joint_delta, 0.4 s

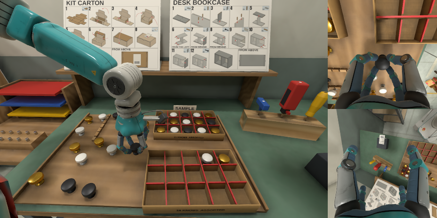R joints 128 21 -92 57 -71 105 147, 496 -43 569, 24 -34 -91, 4 94 -34, 126, tips 0 -73 123, 72 0 123, 0 72 123, -72 0 123. L joints 48 66 -83 116 -119 64 -30, 330 303 83, 0 -1 -100, -13 -99 1, 29, tips 0 21 123, 22 0 123, 0 -21 123, -21 0 123. Torso joints 590. Base. Head 37 32. Camera 147 54 406, 68 51 -53, 60 -80 0

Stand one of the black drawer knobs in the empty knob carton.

L548389517425529552520485t500495498i492500497m500509496r508500497 B500500500
